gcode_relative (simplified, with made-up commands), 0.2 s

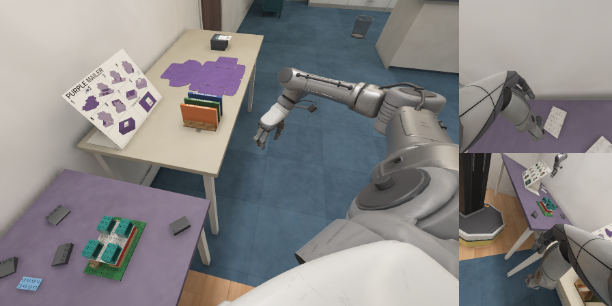R 540 -497 164, 0 0 -100, 0 100 0, 57, tips 13 14 134, 25 87 136, 7 88 135, -11 43 71. L 374 769 186, 2 7 -100, -19 -98 -7, 26, tips 15 -21 122, 17 -80 124, 7 -47 80, -11 -44 72. Base. Camera 120 -42 778, 55 -36 -75, -54 -84 0

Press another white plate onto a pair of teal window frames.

T1 G91 G1 X0.0 Y0.0 Z0.0 A0.0 B0.0 C0.0 S57.0
T2 G91 G1 X-6.5 Y17.4 Z-25.1 A0.3 B0.1 C8.2 S25.6
